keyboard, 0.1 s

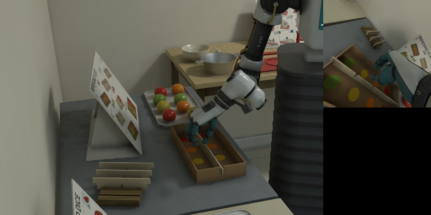R 94 668 1184, -16 98 11, -94 -12 -31, 18, tips 15 30 124, 23 64 125, 6 64 125, -10 40 66, -21 39 59. Base. Camera 749, -2 42 91, 100 5 0

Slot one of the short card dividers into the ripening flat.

> a13 s10 i1 q4
